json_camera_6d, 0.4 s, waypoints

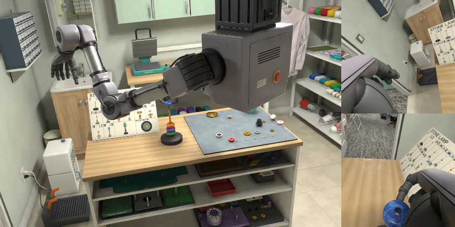R -12 -51 1759, 0 100 2, -94 -1 33, 25, tips 15 19 108, 23 73 110, 5 45 63, -12 43 56, -28 39 51. L -425 -147 1311, 8 91 41, 64 27 -72, 96, tips 15 12 123, 26 -105 124, 5 -106 125, -16 -106 122, -40 -102 103. Base. Camera 901, -8 -91 -41
{"right": {"position": [-0.012, -0.051, 1.759], "rotation": [-0.335, 0.022, -0.942, -0.942, -0.012, 0.334], "gripper": 0.025, "thumb": [0.015, 0.019, 0.108], "index": [0.023, 0.073, 0.110], "middle": [0.005, 0.045, 0.063], "ring": [-0.012, 0.043, 0.056], "little": [-0.028, 0.039, 0.051]}, "left": {"position": [-0.425, -0.147, 1.311], "rotation": [0.765, -0.315, 0.562, 0.639, 0.268, -0.721], "gripper": 0.096, "thumb": [0.015, 0.012, 0.123], "index": [0.026, -0.105, 0.124], "middle": [0.005, -0.106, 0.125], "ring": [-0.016, -0.106, 0.122], "little": [-0.040, -0.102, 0.103]}, "base": [0.000, 0.000, 0.000]}

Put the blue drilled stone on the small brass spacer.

{"right": {"position": [-0.009, -0.043, 1.763], "rotation": [-0.331, 0.021, -0.943, -0.943, -0.022, 0.331], "gripper": 0.009, "thumb": [0.016, 0.027, 0.107], "index": [0.022, 0.066, 0.108], "middle": [0.005, 0.045, 0.064], "ring": [-0.012, 0.042, 0.056], "little": [-0.027, 0.039, 0.052]}, "left": {"position": [-0.425, -0.146, 1.311], "rotation": [0.765, -0.315, 0.562, 0.640, 0.268, -0.720], "gripper": 0.096, "thumb": [0.015, 0.012, 0.123], "index": [0.026, -0.105, 0.124], "middle": [0.005, -0.106, 0.125], "ring": [-0.016, -0.106, 0.122], "little": [-0.040, -0.102, 0.103]}, "base": [0.000, 0.000, 0.000]}
